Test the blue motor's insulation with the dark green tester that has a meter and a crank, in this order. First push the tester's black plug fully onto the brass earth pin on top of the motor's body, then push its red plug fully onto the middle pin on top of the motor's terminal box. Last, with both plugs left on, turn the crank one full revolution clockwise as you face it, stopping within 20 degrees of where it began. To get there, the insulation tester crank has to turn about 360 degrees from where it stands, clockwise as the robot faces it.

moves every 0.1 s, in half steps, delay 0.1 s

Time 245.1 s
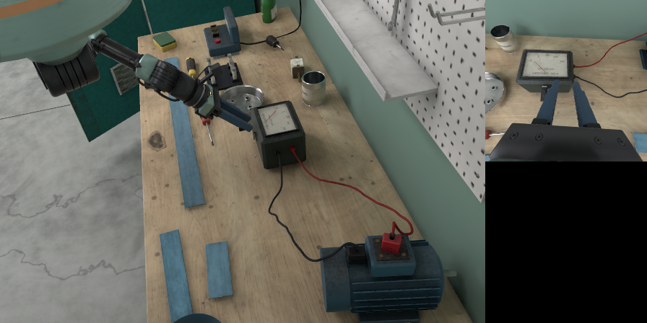C544 R473694489573568509513500401028e362615498

R449518539503492487500e429522443
R457516527502494489500e444520448
R465514520500496492500e460518457
R476510513501498494500
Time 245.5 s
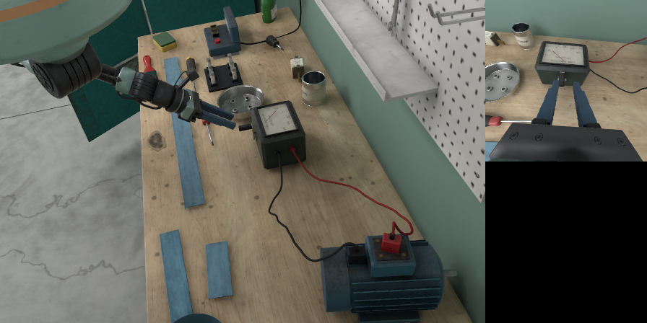C544 R464697496578561514517500402028e349620487

R486506509
R495502503500498500500
R498502502500498500500
R500500500
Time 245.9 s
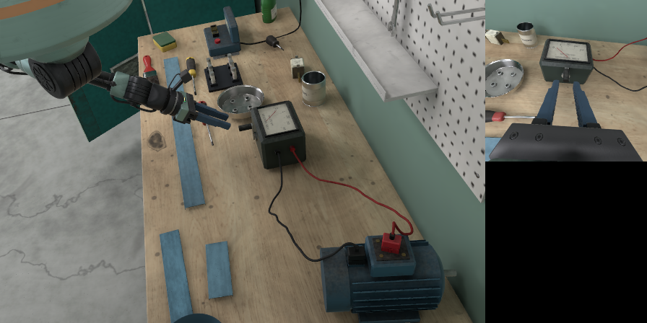C544 R462698497578560515519500402028e347621484

hold
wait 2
R515510503
R530518506
R536522507
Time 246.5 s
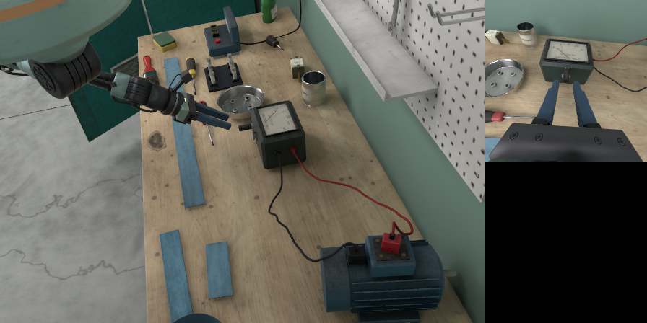C544 R464700497579560515518500402028e350624486

R536524507
R529520504
R523516503
R517512505
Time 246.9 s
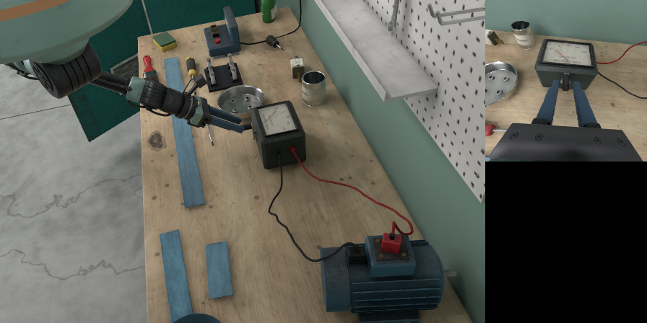C544 R471704499578560515518500402028e356630490

R511508504
R506504501
hold
hold
